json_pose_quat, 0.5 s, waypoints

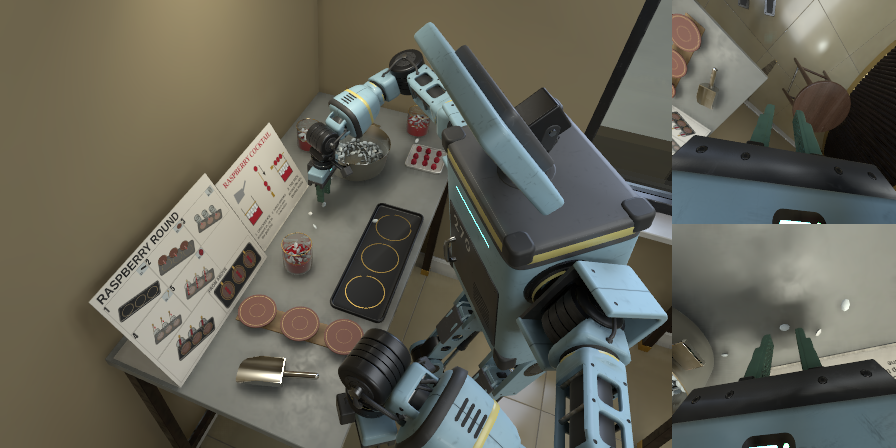R 328 -472 911, 0 1 -100, 59 81 0, 32. L 415 332 1183, 0 0 -100, -1 100 0, 27. Base. Camera 529 609 1970, -15 -66 -74, -98 20 1
{"right": {"position": [0.328, -0.472, 0.911], "rotation": [0.003, -0.308, -0.951, -0.003], "gripper": 0.032}, "left": {"position": [0.415, 0.332, 1.183], "rotation": [0.001, -0.004, 1.000, -0.002], "gripper": 0.027}, "base": [0.000, 0.000, 0.000]}

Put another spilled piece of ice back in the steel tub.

{"right": {"position": [0.329, -0.471, 0.882], "rotation": [0.002, -0.308, -0.951, -0.004]}}
